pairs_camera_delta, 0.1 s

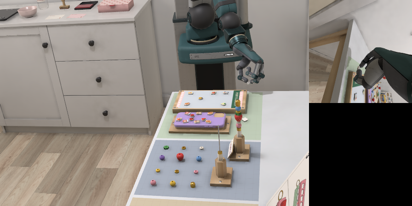R 318 -64 1537, -19 98 1, 70 14 -70, 3, tips 18 34 106, 18 58 107, 7 44 67. Camera 733, -12 -88 -46

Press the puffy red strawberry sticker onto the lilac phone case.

position x=-9 y=+0 z=-5 rotation rx=+2.1 ry=+7.7 rz=-2.1 grip=-3 thumb thumb_x=+1 thumb_y=+2 thumb_z=-2 index index_x=+0 index_y=-2 index_z=-1 middle middle_x=+0 middle_y=+0 middle_z=+0
